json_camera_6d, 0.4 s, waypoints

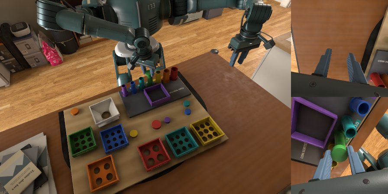R 15 -119 801, 15 49 86, -88 -33 34, 32. L 400 -154 729, 6 64 77, -95 27 -15, 33. Base. Camera 683, -5 -63 -77
{"right": {"position": [0.015, -0.119, 0.801], "rotation": [-0.451, 0.808, -0.379, -0.880, -0.333, 0.339], "gripper": 0.032}, "left": {"position": [0.400, -0.154, 0.729], "rotation": [0.302, 0.724, -0.620, -0.951, 0.270, -0.149], "gripper": 0.033}, "base": [0.000, 0.000, 0.000]}

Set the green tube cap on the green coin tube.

{"right": {"position": [0.017, -0.118, 0.806], "rotation": [-0.451, 0.810, -0.375, -0.880, -0.335, 0.337], "gripper": 0.000}, "left": {"position": [0.400, -0.154, 0.728], "rotation": [0.302, 0.724, -0.621, -0.951, 0.270, -0.149], "gripper": 0.033}, "base": [0.000, 0.000, 0.000]}
